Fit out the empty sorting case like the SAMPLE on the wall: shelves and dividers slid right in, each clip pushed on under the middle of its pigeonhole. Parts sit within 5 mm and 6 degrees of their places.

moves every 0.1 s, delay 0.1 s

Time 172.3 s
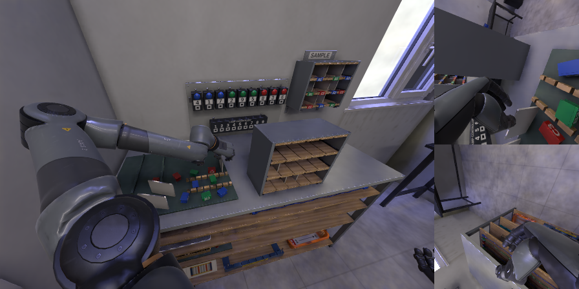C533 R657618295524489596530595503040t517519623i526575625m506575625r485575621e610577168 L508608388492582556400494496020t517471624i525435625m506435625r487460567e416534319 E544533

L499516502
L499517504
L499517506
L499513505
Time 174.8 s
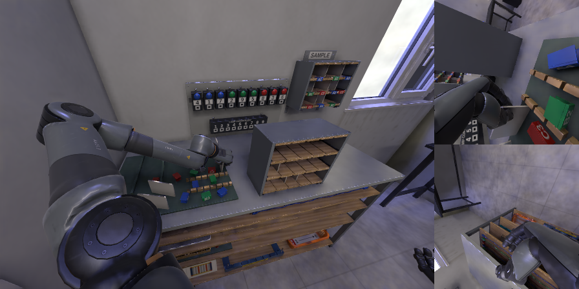C533 R657618295524489596530595503040t517519623i526575625m506575625r485575621e610577167 L508619391492582556400494496000t517460623i524445624m506445624r487460559e420535323 E544533

L500485500
L504471496
L508460490r500499499
L514453483
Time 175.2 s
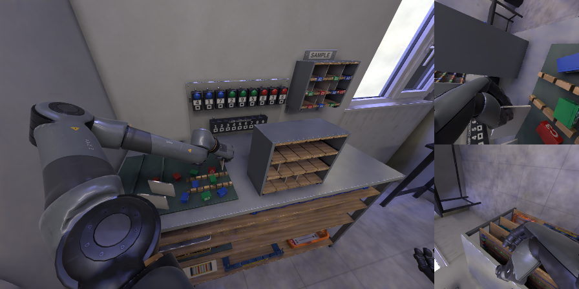C533 R657618295524489596531595503040t517519623i526575625m506575625r485575621e610577167 L509610389492582556400494495000t517460623i524445624m506445624r487459557e418534321 E544533

L519449478501499501500
L522448476501498501500
L522449475501498501500
L522450475
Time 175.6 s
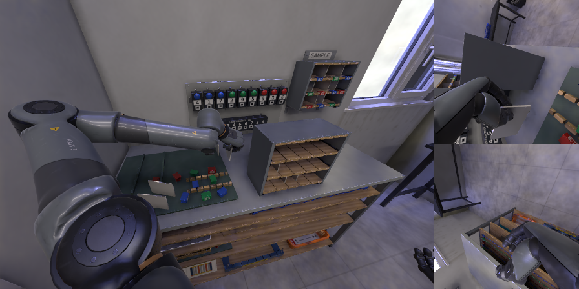C533 R657618295524489596530595503040t517519623i526575625m506575625r485575621e610577167 L517588380491582557400493493000t517460623i524445624m506445624r487458557e416532318 E544533

L522449475500499501500
L523450474500498501500
L525452473
L527454471e522486513
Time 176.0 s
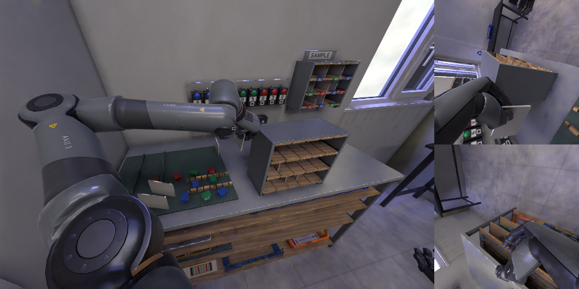C533 R657618295524489596530595503040t517519623i526575625m506575625r485575621e611577167 L528563367488581557401492491000t517460623i524445624m506445624r487458557e422529323 E544533

L529456470500500499500e525481512
L532457466
L533463464499500498500
L535469463499500497500
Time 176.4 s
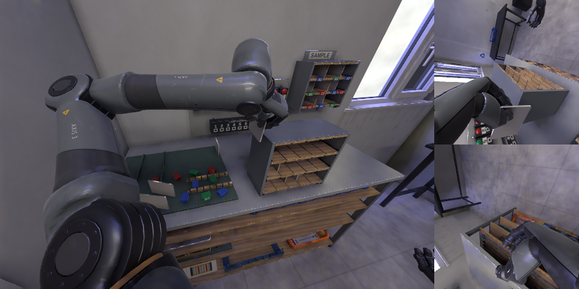C533 R657618295524489596531595503040t517519623i526575625m506575625r485575621e611577167 L540548355489582557401493491000t517460623i524445624m506445624r487458557e431522327 E544533

L537474462499501496500
L540482461498502496500e537478503
L543490460497501496500e540478501
L546503465498500496500e544484502
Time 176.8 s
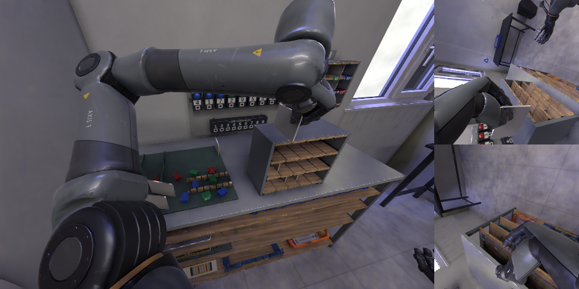C533 R657618295524489596530595503040t517519623i526575625m506575625r485575621e611577167 L559537336494584554400498492000t517460623i524445624m506445624r487458557e451511330 E544533

L547517471498500497500e545491503
L545531480498500498500e544497503
L541540488498499498500
L536547495499498498500
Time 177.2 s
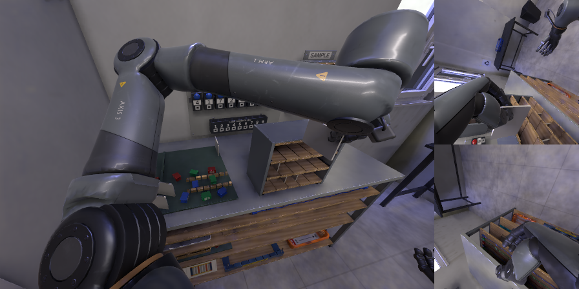C533 R657618295524489596530595503040t517519623i526575625m506575625r485575621e610577168 L577547326496585552400501491000t517460623i524445624m506445624r487458557e466508331 E544533

L533551500499498499500
L531552503499498500500e536516504
L530553504e535518502
L529554505500498500500e535522501
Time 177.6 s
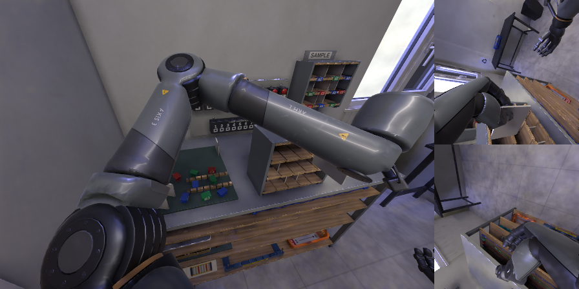C533 R657618295524489596530595503040t517519623i526575625m506575625r485575621e610577167 L591569326494586551401501487000t517460623i524445624m506445624r487458557e484514332 E544533

L528554506499498500500e534526500
L521543514499498500500e522523502
L511530523e509518504
L502515524
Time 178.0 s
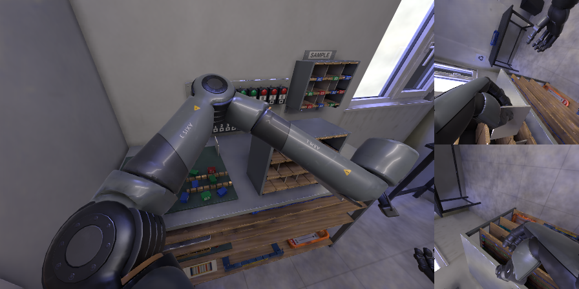C533 R657618295524489596530595503040t517519623i526575625m506575625r485575621e610577168 L602589330492586550401500484000t517460623i524445624m506445624r487458557e497523332 E544533

L497506517
L497500509
L499499503
hold
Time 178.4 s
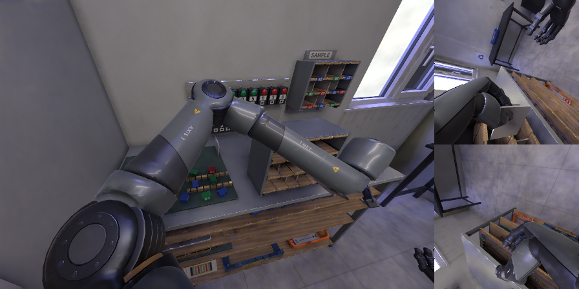C533 R657618295524489596531595503040t517519623i526575625m506575625r485575621e611577167 L602591336492587550401500484000t517460623i524445624m506445624r487458557e497526334 E544533

hold
hold
L499500502
L499500503
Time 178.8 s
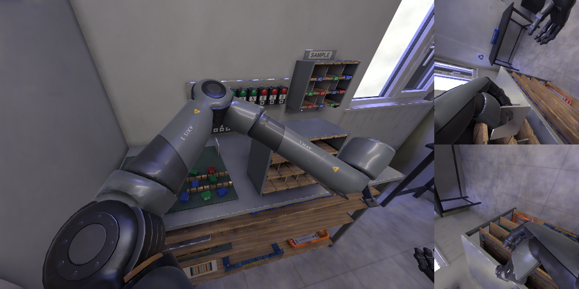C533 R657618295524489596530595503040t517519623i526575625m506575625r485575621e611577167 L602591336492587550401500484000t517460623i524445624m506445624r487458557e497526334 E544533

L499500504500500499500
L499499504
L498499505
L498499505
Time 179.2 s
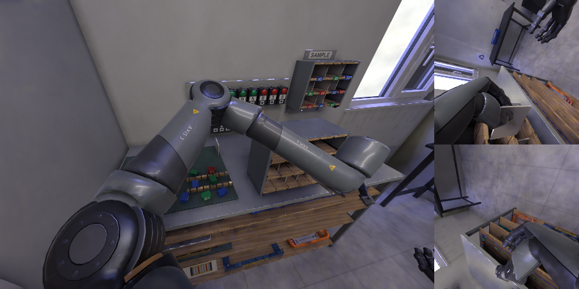C533 R657618295524489596530595503040t517519623i526575625m506575625r485575621e610577167 L602591338493587550401501484000t517460623i524445624m506445624r487458557e496526335 E544533

L499500505
L499500505
L499498504
L499497503
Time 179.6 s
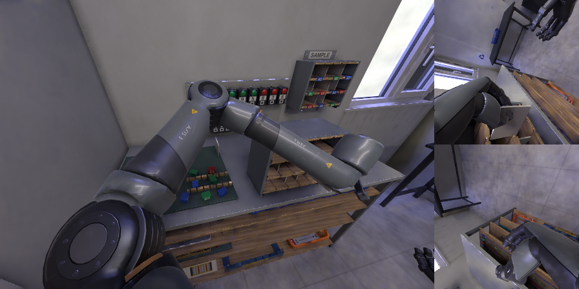C533 R657618295524489596530595503040t517519623i526575625m506575625r485575621e610577167 L601591340493587549401501484000t517460623i524445624m506445624r487458557e495526335 E544533

L499497502501500500500
L499499502
L499502502502500500500
L499503503503500501500
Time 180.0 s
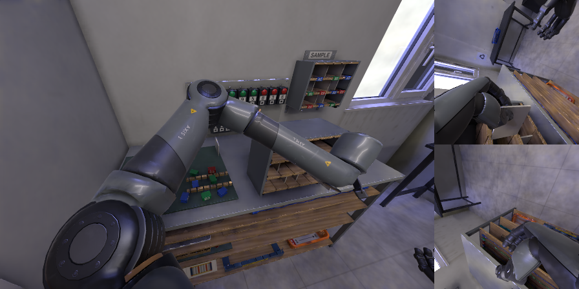C533 R657618295524489596530595503040t517519623i526575625m506575625r485575621e610577167 L601590341493586550401501484000t517460623i524445624m506445624r487458557e494526335 E544533

L499504503504500501500
L500504503504500501500
L499503502
hold
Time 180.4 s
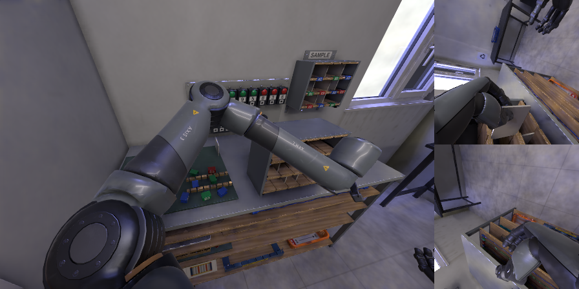C533 R657618295524489596530595503040t517519623i526575625m506575625r485575621e610577167 L601592343492583555401501484000t517460623i524445624m506445624r487458557e495527335 E544533

hold
hold
L499500504
L498500510
L496500518501500500500
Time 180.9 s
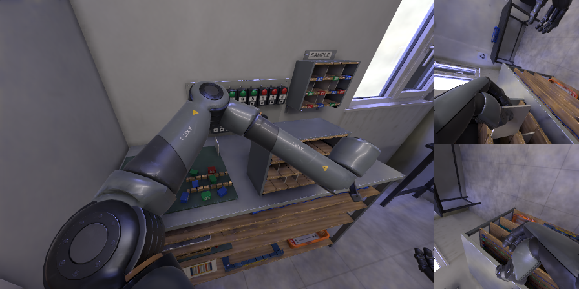C533 R657618295524489596530595503040t517519623i526575625m506575625r485575621e610577167 L600592344492583555401501484000t517460623i524445624m506445624r487458557e495527336 E544533

L494500524e492499503
L493501527
L494500526501500500500
L495500519
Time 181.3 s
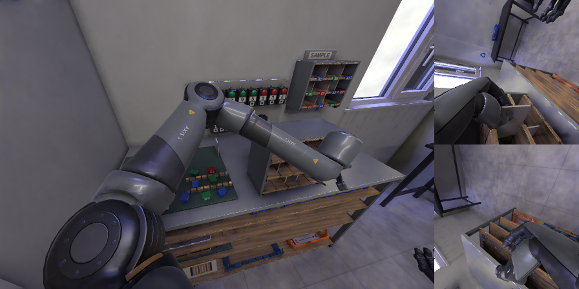C533 R657618295524489596530595503040t517519623i526575625m506575625r485575621e610577167 L598592353492583556401501484000t517460623i524445624m506445624r487458557e491527337 E544533

L497499513t503487495i499508497m500507496r500499500
L499499506t501496499i500503499m500502499r500499500
Lt500501500i500499500m500499500r500501500
Lm500498500r500501500
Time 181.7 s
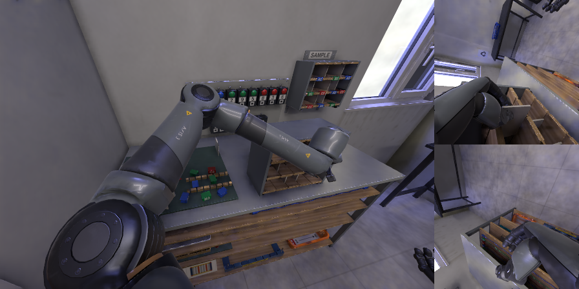C533 R657618295524489596530595503040t517519623i526575625m506575625r485575621e610577167 L597593359492582556401501484000t517461623i524445624m506445624r486457557e489528338 E544533

Lt500501500i500498500m500498500
Lt500502500i500498500m500498500
Lt500504500i500496500m500496500
hold
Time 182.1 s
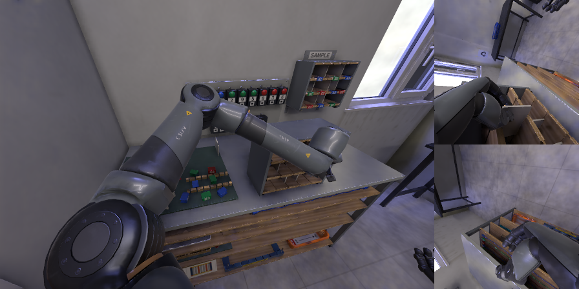C533 R657618295524489596530595503040t517519623i526575625m506575625r485575621e610577167 L597592359492582556401501484005t517463623i525442625m506442624r487458557e489528338 E544533

Lt500503500r500501505
Lt500502500
L500500499t500502500m500499500r500501505
L501500494r500500506
